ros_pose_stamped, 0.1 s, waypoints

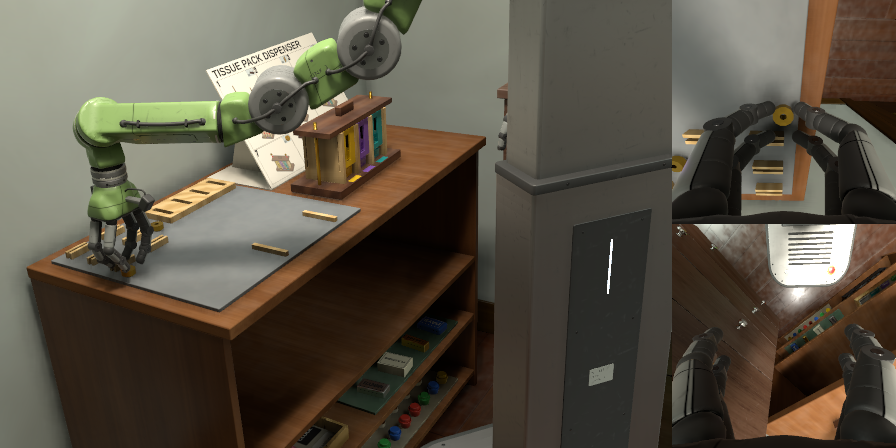R 260 -143 126, 0 0 -100, 0 100 0, 126, tips 18 -74 147, 18 74 147, -18 74 147, -18 -74 147. L 272 697 43, 1 0 -100, -62 78 0, 20, tips 18 18 147, 18 -17 147, -18 -18 147, -18 18 147. Base. Camera -1103 723 672, 87 -27 -41, -32 -94 -7
right_pose: {position: {x: 0.2603, y: -0.1427, z: 0.1264}, orientation: {x: 0.001, y: 1.000, z: -0.001, w: 0.001}}
right_gripper: {position: 0.1261}
right_thumb: {thumb_x: 0.0184, thumb_y: -0.0738, thumb_z: 0.1467}
right_index: {index_x: 0.0184, index_y: 0.0737, index_z: 0.1467}
right_middle: {middle_x: -0.0184, middle_y: 0.0737, middle_z: 0.1467}
right_ring: {ring_x: -0.0184, ring_y: -0.0737, ring_z: 0.1467}
left_pose: {position: {x: 0.2719, y: 0.6967, z: 0.0428}, orientation: {x: -0.331, y: 0.944, z: 0.000, w: 0.003}}
left_gripper: {position: 0.0195}
left_thumb: {thumb_x: 0.0184, thumb_y: 0.0181, thumb_z: 0.1465}
left_index: {index_x: 0.0184, index_y: -0.0175, index_z: 0.1467}
left_middle: {middle_x: -0.0184, middle_y: -0.0177, middle_z: 0.1466}
left_ring: {ring_x: -0.0184, ring_y: 0.0179, ring_z: 0.1467}
base: {forward: 0.0000, left: 0.0000, turn_left: 0.000}

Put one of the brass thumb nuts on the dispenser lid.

right_pose: {position: {x: 0.2607, y: -0.1434, z: 0.1256}, orientation: {x: 0.001, y: 1.000, z: -0.001, w: 0.001}}
left_pose: {position: {x: 0.2738, y: 0.6961, z: 0.0248}, orientation: {x: -0.328, y: 0.945, z: 0.000, w: 0.002}}
left_gripper: {position: 0.0193}
left_thumb: {thumb_x: 0.0183, thumb_y: 0.0173, thumb_z: 0.1467}
left_index: {index_x: 0.0184, index_y: -0.0178, index_z: 0.1468}
left_middle: {middle_x: -0.0184, middle_y: -0.0181, middle_z: 0.1467}
left_ring: {ring_x: -0.0184, ring_y: 0.0181, ring_z: 0.1468}
base: {forward: 0.0000, left: 0.0004, turn_left: 0.000}
